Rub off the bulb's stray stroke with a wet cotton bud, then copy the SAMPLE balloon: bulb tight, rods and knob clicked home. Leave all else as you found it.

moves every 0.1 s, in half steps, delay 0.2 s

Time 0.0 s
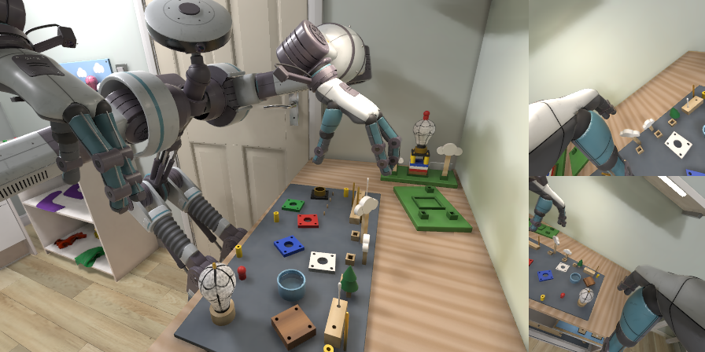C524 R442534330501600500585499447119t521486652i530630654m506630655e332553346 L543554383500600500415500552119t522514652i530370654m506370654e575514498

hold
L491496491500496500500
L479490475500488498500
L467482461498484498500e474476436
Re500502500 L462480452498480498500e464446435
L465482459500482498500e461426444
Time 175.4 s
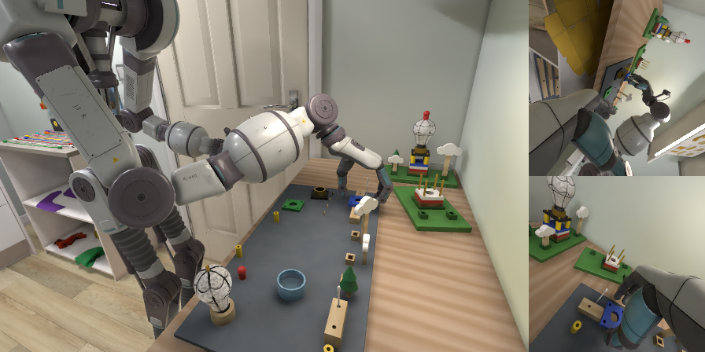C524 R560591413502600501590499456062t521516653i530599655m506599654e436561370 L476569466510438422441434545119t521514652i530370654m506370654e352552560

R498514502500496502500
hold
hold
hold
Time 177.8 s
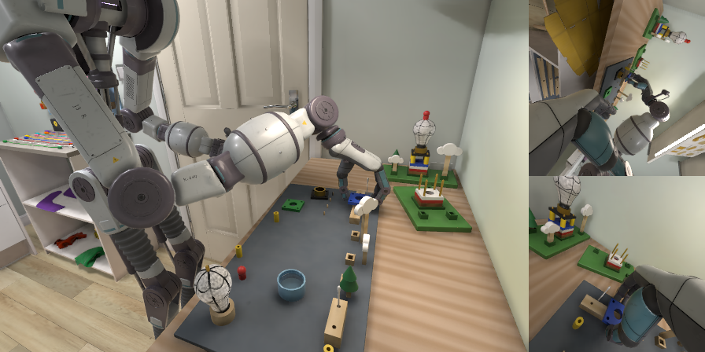C524 R560591413500600500591500459047t521523653i530591655m506592655e436561369 L476569466510438422441434545119t521514652i530370654m506370654e352552560

R571430498498490500500e568454501
R589448496500486500500e576446504
R603462496500484500500e577442511
R608472493500484500500e576440516
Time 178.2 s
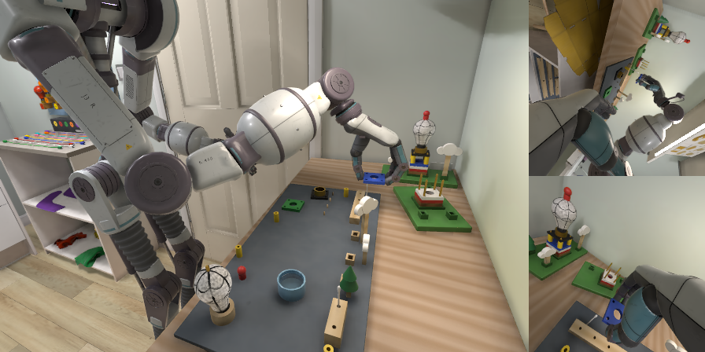C524 R571576413500600500593500464047t521523653i530591655m506592655e446555370 L476568466510438422441434546119t521514652i530370654m506370654e352552560

R612476495500482500500e576438522
R608480494500484498500e571436524
R591494496500486498500
R567510495501490496500
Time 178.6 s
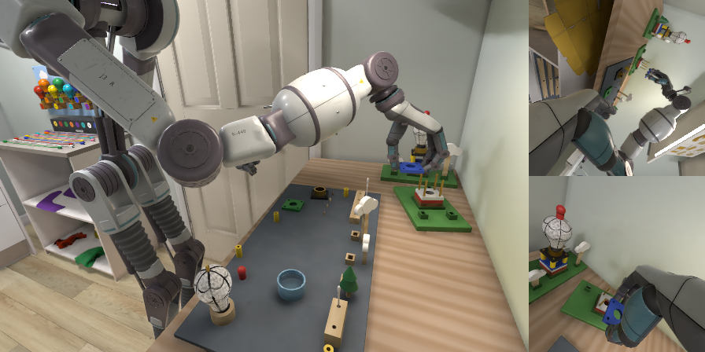C524 R593570411499600500597501476047t521523653i530591655m506592655e462542373 L476569466510438422441433545119t521514652i530370654m506370654e352552560

R534526499
R512530498500498498500
R502520500
R500508500500500498500
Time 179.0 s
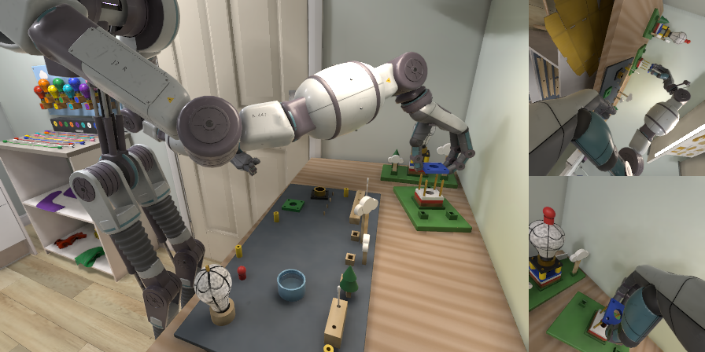C524 R605572411499600500598501482047t521523653i530591655m506592655e472533378 L476569466510438422441433545119t521514652i530370654m506370654e352552560

hold
hold
hold
hold
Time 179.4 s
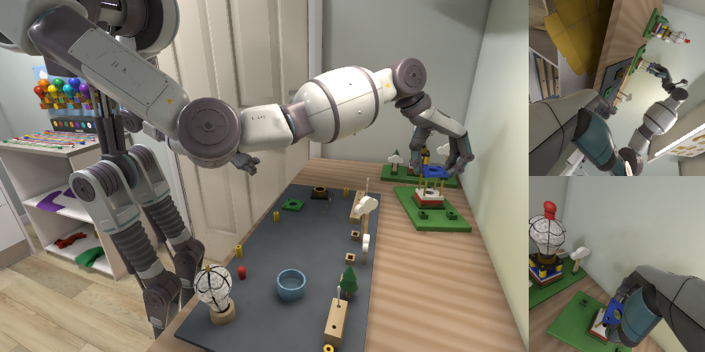C524 R605574411500600500598500482047t521523653i530591655m506592655e471534378 L476569466510438422441434545119t521514652i530370654m506370654e352552560

R500504500
R500506500498500500500
R500510502
R500510502498498500500
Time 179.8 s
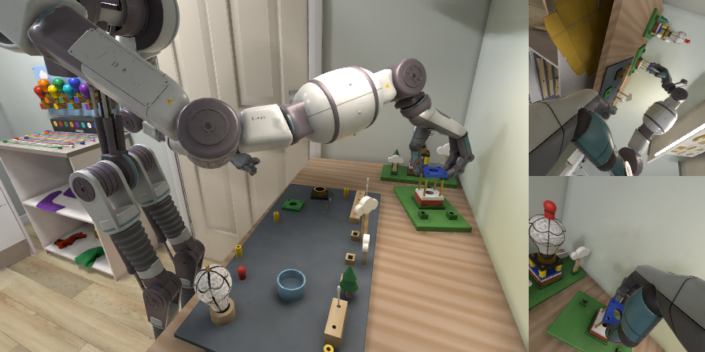C524 R605575411500600500598500482047t521523653i530591655m506592655e471534378 L476568466510438422441434545119t521514652i530370654m506370654e352552560

R498510502
R498508500498500500500
R500510500
R500510500
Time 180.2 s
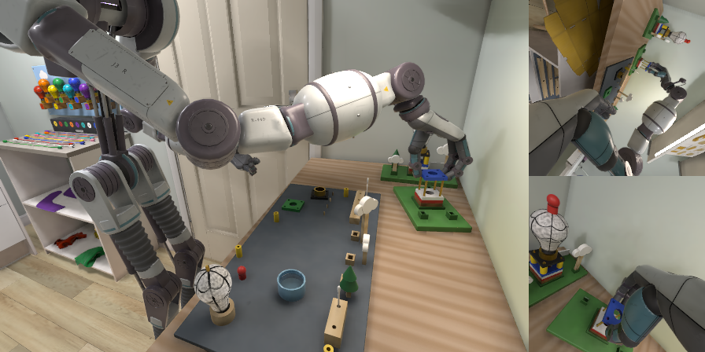C524 R605577411500600498599500483047t521523653i530591655m506592655e471534378 L476569466510438422441434545119t521514652i530370654m506370654e352552560

R500510500
R500510500
R500508500
hold
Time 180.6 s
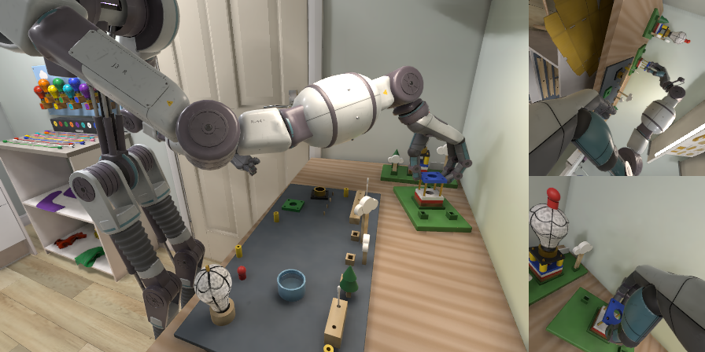C524 R605579411500600498598500482047t521523653i530591655m506592655e471535379 L476569466510438422441434545119t521514652i530370654m506370654e352552560

hold
R500516500
R500530500
R500538500
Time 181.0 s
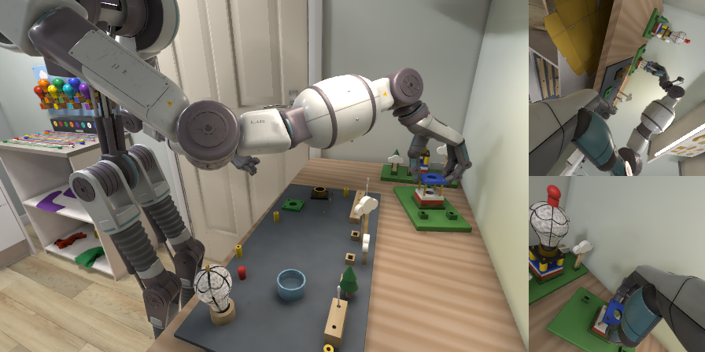C524 R605579411500600498598500482047t521523653i530591655m506592655e470535379 L476568466510438422441434545119t521514652i530370654m506370654e352552560

R500532500500500500500
R500526500
R500522500
hold
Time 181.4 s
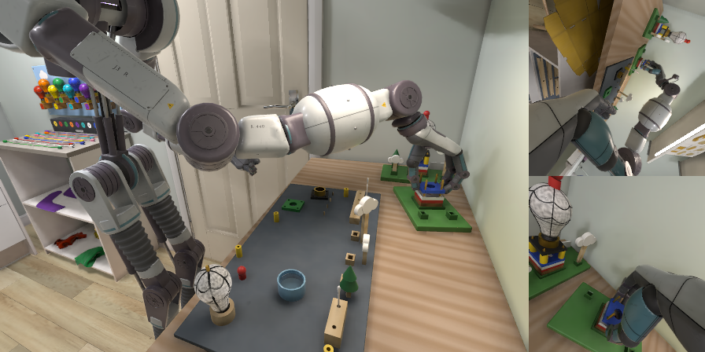C524 R605587411499600498598500482047t521523653i530591655m506592655e470536380 L476568466510438422441434545119t521514652i530370654m506370654e352552560

R500504500
hold
hold
Rt501507499i500496499
